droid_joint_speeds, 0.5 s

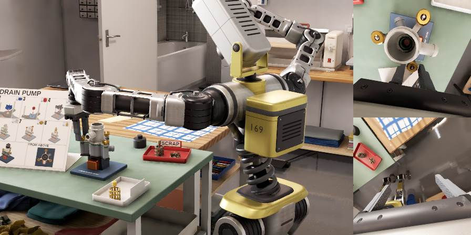R joints 145 62 -112 95 -63 115 -146, 370 -350 359, 0 0 -100, 0 -100 0, 110. L joints 94 37 -94 62 -84 92 -137, 562 277 134, -4 -3 -100, -32 95 -2, 31. Torso joints 445. Base. Camera -959 1225 704, 71 -65 -27, -68 -73 0

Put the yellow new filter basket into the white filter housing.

[0.00, 0.00, 0.00, 0.00, 0.00, 0.00, 0.00, 0.00, 0.18, -0.03, -0.06, -0.05, 0.10, 0.12, -0.02, 0.72, -0.002, 0.000, 0.000, 0.000]
